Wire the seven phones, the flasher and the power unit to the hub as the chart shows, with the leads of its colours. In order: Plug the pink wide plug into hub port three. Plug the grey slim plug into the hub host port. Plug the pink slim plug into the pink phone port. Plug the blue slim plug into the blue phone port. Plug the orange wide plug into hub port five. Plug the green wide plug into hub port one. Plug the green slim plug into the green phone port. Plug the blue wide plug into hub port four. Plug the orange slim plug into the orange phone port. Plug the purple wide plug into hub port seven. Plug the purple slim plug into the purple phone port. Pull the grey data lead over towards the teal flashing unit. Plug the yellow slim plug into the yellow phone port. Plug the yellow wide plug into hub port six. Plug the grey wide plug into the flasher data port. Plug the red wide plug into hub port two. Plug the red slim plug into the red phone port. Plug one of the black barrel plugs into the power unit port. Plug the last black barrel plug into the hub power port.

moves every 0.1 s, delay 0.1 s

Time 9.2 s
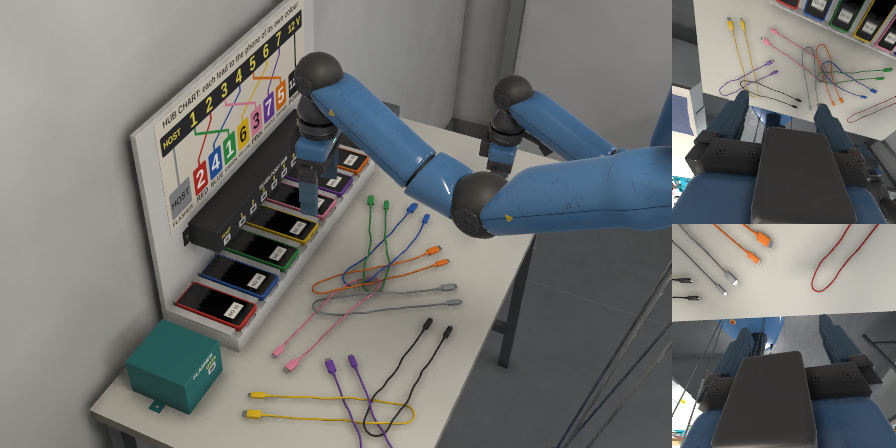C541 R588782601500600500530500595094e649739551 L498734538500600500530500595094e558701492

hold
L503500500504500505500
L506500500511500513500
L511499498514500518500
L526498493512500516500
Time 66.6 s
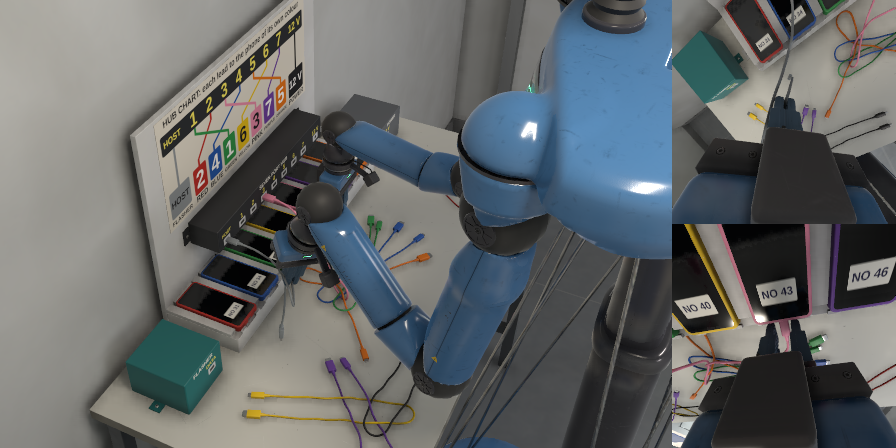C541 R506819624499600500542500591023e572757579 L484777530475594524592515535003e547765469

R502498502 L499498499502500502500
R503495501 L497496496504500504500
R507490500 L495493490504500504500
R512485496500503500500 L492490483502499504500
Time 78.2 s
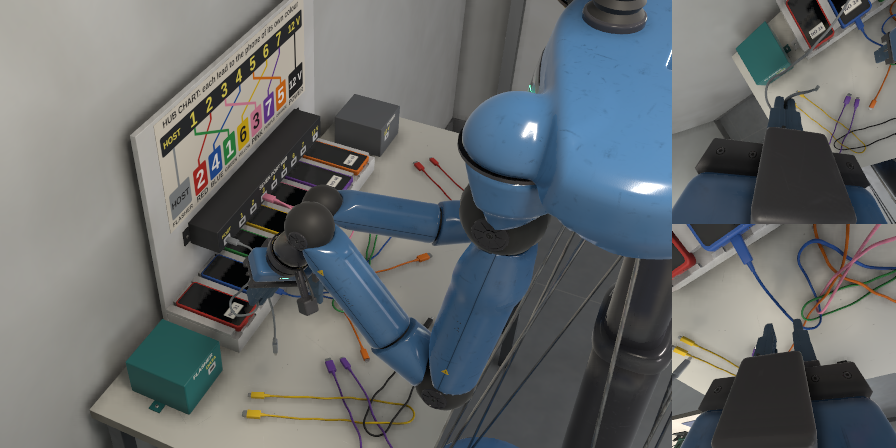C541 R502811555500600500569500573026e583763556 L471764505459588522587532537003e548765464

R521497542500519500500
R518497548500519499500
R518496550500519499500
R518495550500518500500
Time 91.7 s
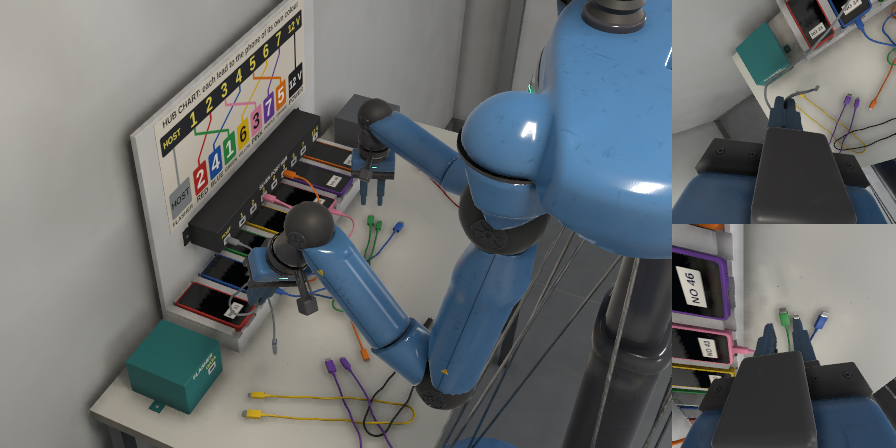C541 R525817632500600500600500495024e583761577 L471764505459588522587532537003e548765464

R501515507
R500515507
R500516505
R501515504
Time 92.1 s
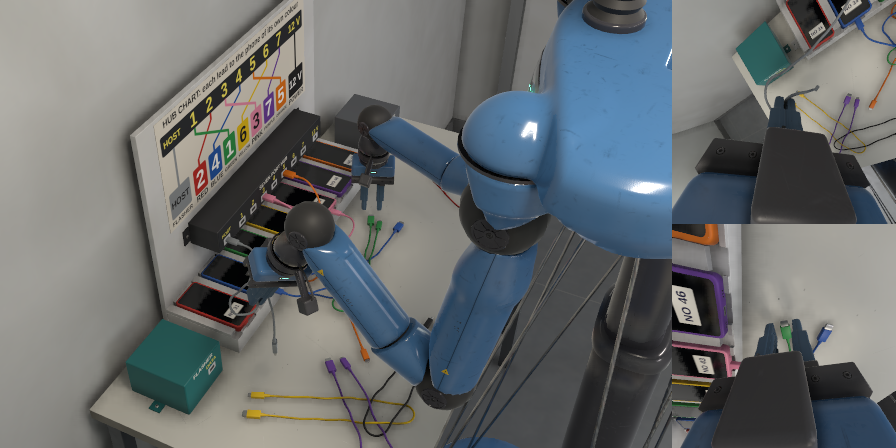C541 R526824635500600500600500495024e582760579 L471764505459588522587532537003e548765464

R501512502
R500509500
R499505497
R500502493
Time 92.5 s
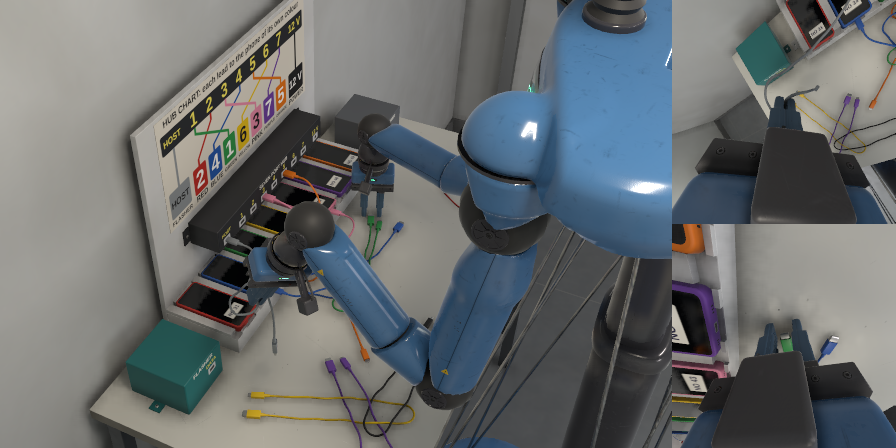C541 R526829636500600500600500495024e581760580 L471764505459588522587532537003e548765464

R500500490
R499499489
R499500488
R500500488
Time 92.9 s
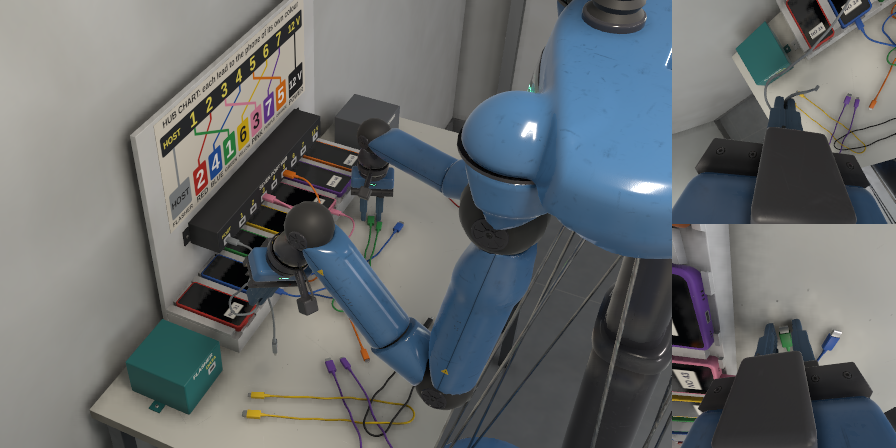C541 R525830631500600500600500495024e583761577 L471764505459588522587532537003e548765464

R500499491
R500500494
hold
hold
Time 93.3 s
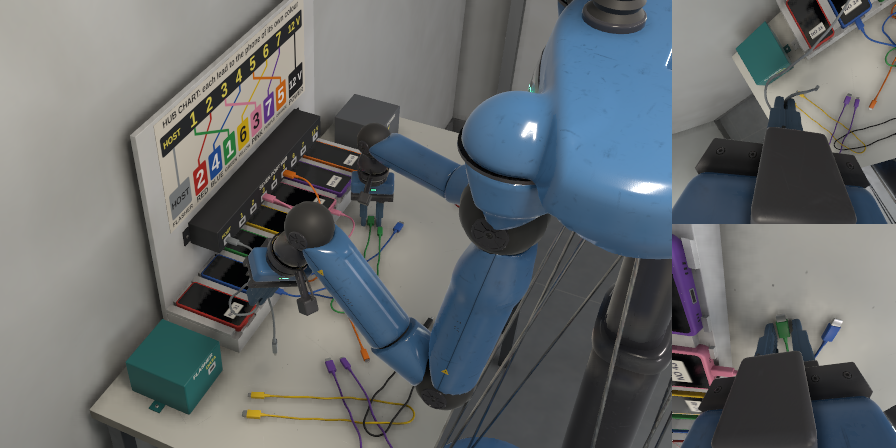C541 R525830628500600500600500495024e584761575 L471764505459588522587532537003e548765464

hold
R500500500500500500476
hold
hold
R500499500
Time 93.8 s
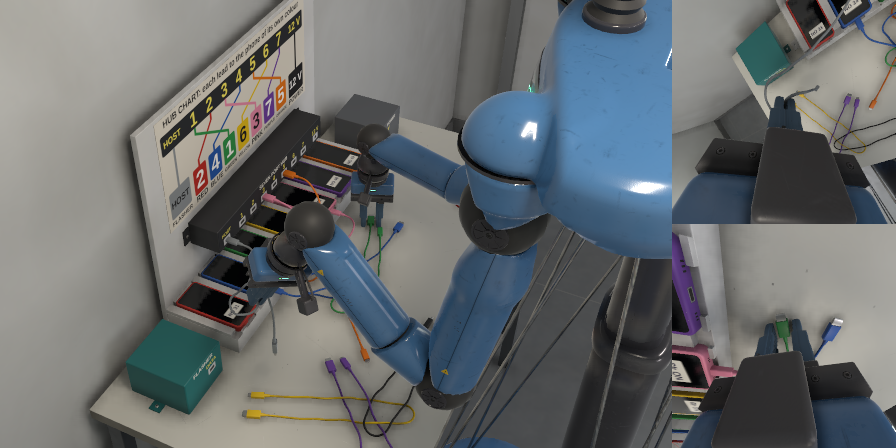C541 R525830628500600500600500495016e584761575 L471764505459588522587532537003e548765464

hold
hold
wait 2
R500495500
R500490499
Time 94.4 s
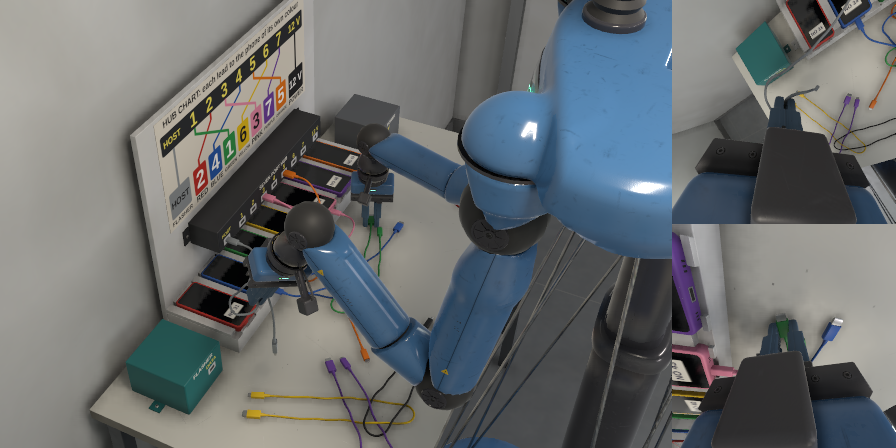C541 R525829628500600500600500495015e584761575 L471764505459588522587532537003e548765464

R497483497500499500500
R495476493500496500500
R497474487500491500500
R502477481500487500500
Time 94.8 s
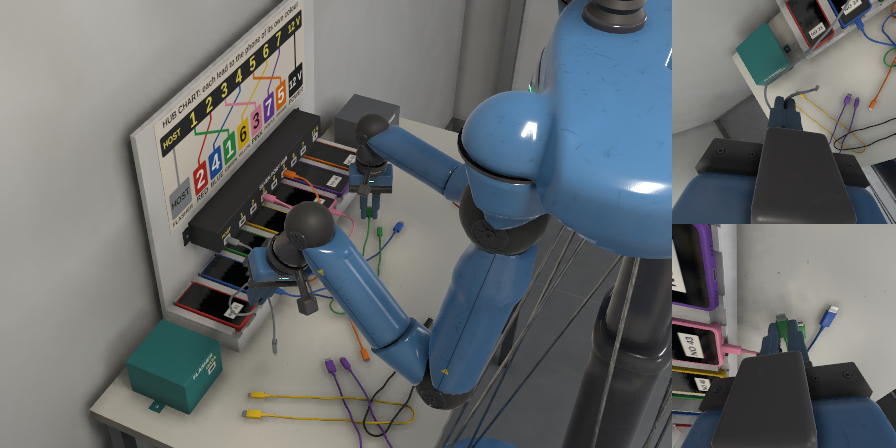C541 R524819625500600500600500502015e585762573 L471764505459588522587532537003e548765464

R512482478500485500500
R519486477500483500500
R510486476499483500500
R493483475499483500500
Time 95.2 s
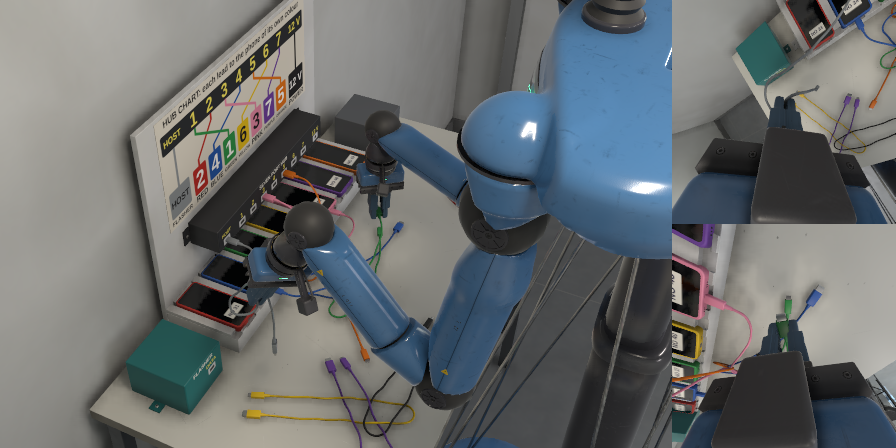C541 R529812615500600500596500527015e592764566 L471764505459588522587532537003e548765464

R475480475500483499500
R463478475500483499500
R459478474499483500500
R458479474499483500500
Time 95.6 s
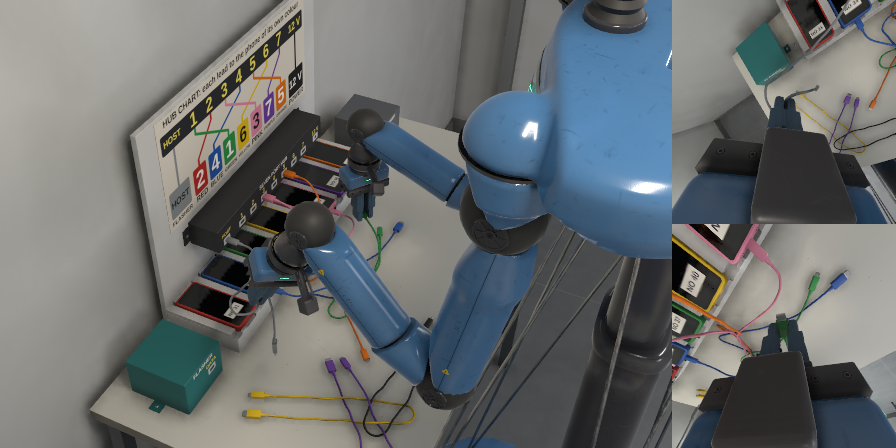C541 R517804605500600501588499548015e587763567 L471764505459588522587532537003e548765464

R458480474500482500500
R458481473500482501500
R458483473499483501500
R457484473499483500500
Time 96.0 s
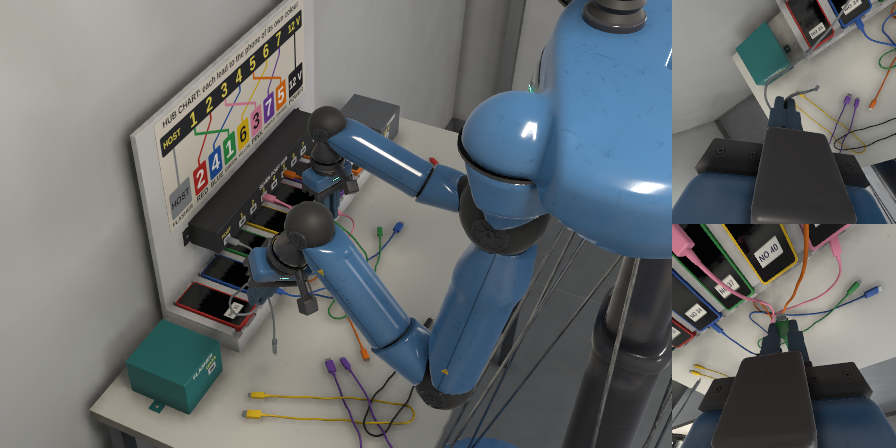C541 R496794591500600500569500573015e569758568 L471764505459588522587532537003e548765465

R456485473500483500500
R457486474500484501500
R461490479500486501500
R466495487500489501500
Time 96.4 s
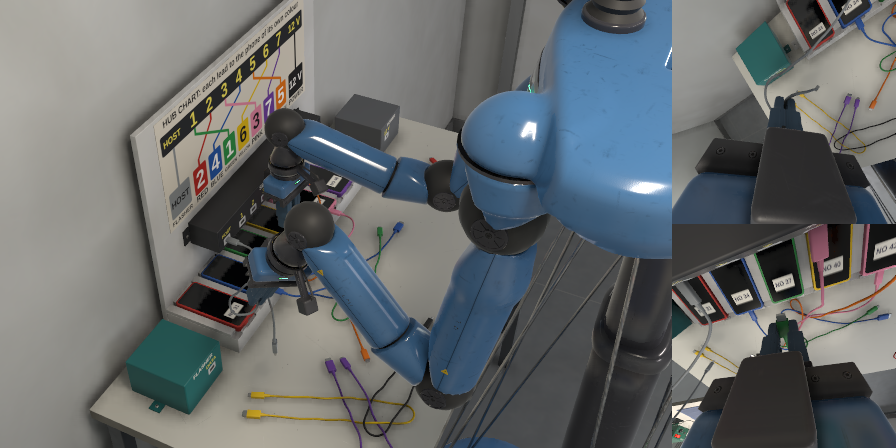C541 R477789580500600500549499587015e553749566 L471764505459588522587532537003e548765465

R473503497500494500500
R479508504499497500500
R486508506
R492505504500500501500
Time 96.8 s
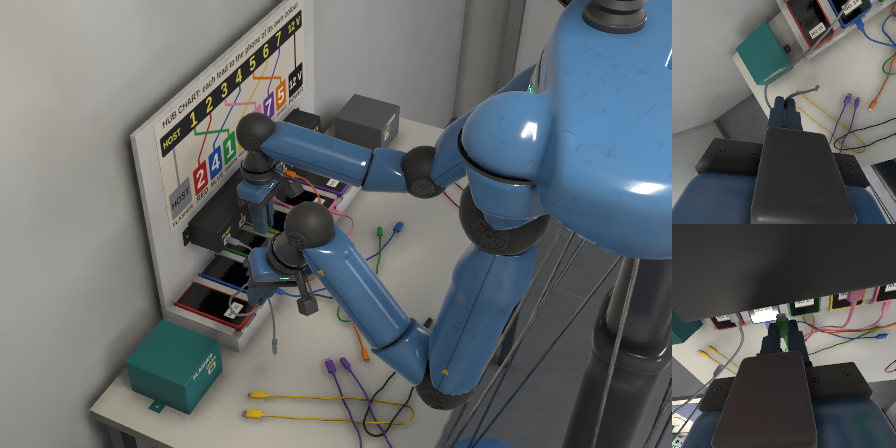C541 R467791580501600500543500590015e545742567 L471764505459588522587532537003e548765464

R497502502
R499500500
hold
hold
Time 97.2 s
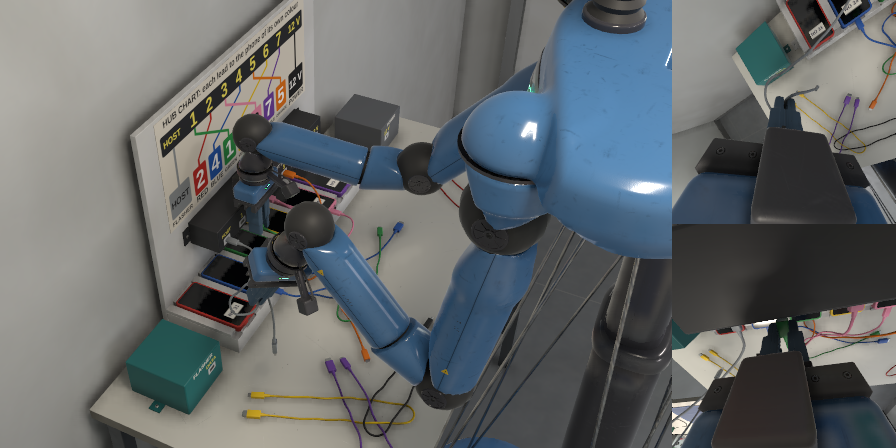C541 R466792580500600500543500590015e544742567 L471764505459588522587532537003e548765464

R497499502
R494499504
R492499505
R492500504
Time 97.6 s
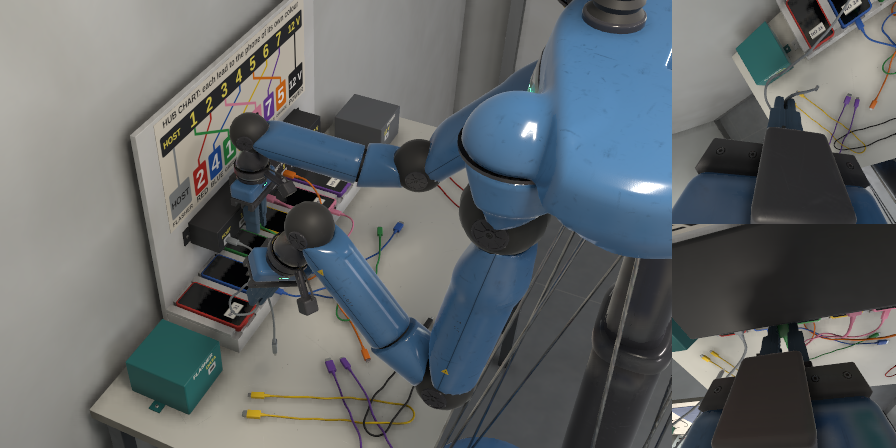C541 R464792582500600500543500590015e543741567 L471764505459588522587532537003e548765464

R492500504
R492499503501500501500
hold
R494499503
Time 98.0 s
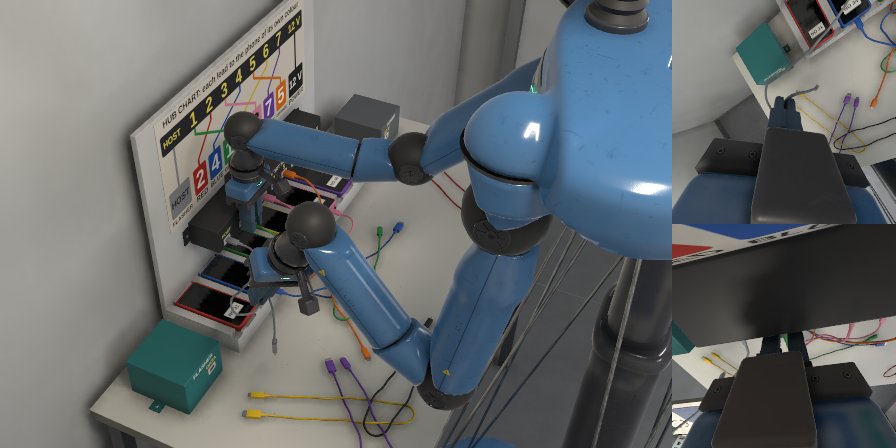C541 R462792582501600500543499590015e540737568 L471764505458588522587532537003e548765464

hold
hold
R492500504501500503500
R490500505501500504500
